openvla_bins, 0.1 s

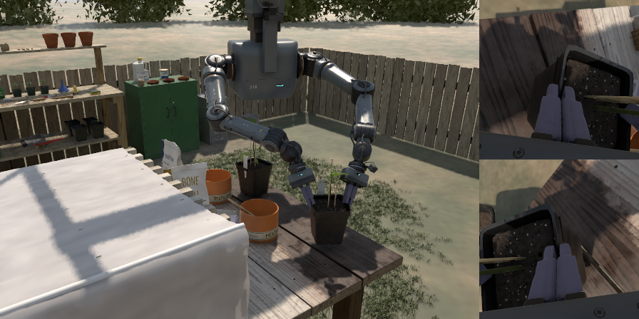R 268 162 1574, 33 92 -21, -93 36 9, 5. L 408 159 1580, -33 91 -25, -90 -38 -20, 6. Base. Camera 1839, 0 -93 -36

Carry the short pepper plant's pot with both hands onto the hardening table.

127 111 121 128 128 128 0 126 111 122 128 128 128 0 128 128 128
